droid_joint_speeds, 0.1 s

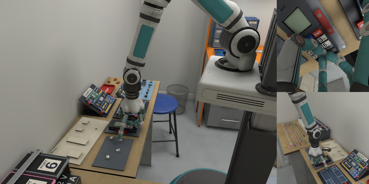R joints -27 40 122 1 17 -165, 432 194 32, 0 0 -100, -98 -21 0, 10, tips 0 -12 132, 100 -32 140, 8 11 134, -8 11 133, -100 -32 139. Torso joints 749. Base. Camera 86 924 637, 35 -81 -47, -92 -40 0

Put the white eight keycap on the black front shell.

[0.00, 0.00, 0.00, 0.00, 0.00, 0.00, 0.89, 0.000, -0.016, 0.004, 0.000, 0.000, 0.000, 0.000, 0.000, 0.000, 0.000, 0.000, 0.000, 0.000, 0.000, 0.000, 0.000, 0.000, 0.000, 0.00]
